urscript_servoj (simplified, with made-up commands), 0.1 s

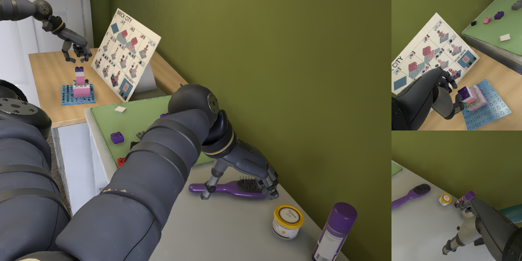R joints 67 109 -56 135 -108 73 -120, 370 -449 1051, 0 0 -100, 88 -48 0, 96, tips 15 -12 123, 21 106 124, 4 106 125, -13 107 122, -28 104 102. L joints 90 80 -97 87 107 -49 -28, 538 473 939, 0 0 -100, -89 45 0, 7, tips 18 -31 108, 18 -62 109, 6 -43 74, -10 -40 66, -21 -39 60. Torso joints 675. Base. Camera -37 -701 1492, 62 56 -56, 71 -70 9
right: servoj([1.1643, 1.9087, -0.9719, 2.3514, -1.8778, 1.2764, -2.0865])
right: rq_move(0)
right: set_thumb([0.015, -0.012, 0.123])
right: set_index([0.021, 0.106, 0.124])
right: set_middle([0.004, 0.106, 0.125])
right: set_ring([-0.013, 0.107, 0.122])
right: set_little([-0.028, 0.104, 0.102])
left: servoj([1.5646, 1.4044, -1.6885, 1.5139, 1.8632, -0.8581, -0.4827])
left: rq_move(237)
left: set_thumb([0.018, -0.031, 0.108])
left: set_index([0.018, -0.062, 0.109])
left: set_middle([0.006, -0.043, 0.074])
left: set_ring([-0.010, -0.040, 0.066])
left: set_little([-0.021, -0.039, 0.060])
set_torso([0.675])
set_base([0.000, 0.000, 0.0000])

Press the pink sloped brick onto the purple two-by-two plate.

right: servoj([1.1637, 1.9066, -0.9714, 2.3514, -1.8792, 1.2779, -2.0851])
left: servoj([1.5831, 1.4066, -1.6696, 1.5140, 1.8579, -0.8950, -0.4719])
left: rq_move(243)
left: set_thumb([0.017, -0.032, 0.106])
left: set_index([0.018, -0.062, 0.108])
left: set_middle([0.006, -0.043, 0.075])
left: set_ring([-0.010, -0.040, 0.067])
left: set_little([-0.021, -0.039, 0.059])
set_base([0.000, 0.000, 0.0001])
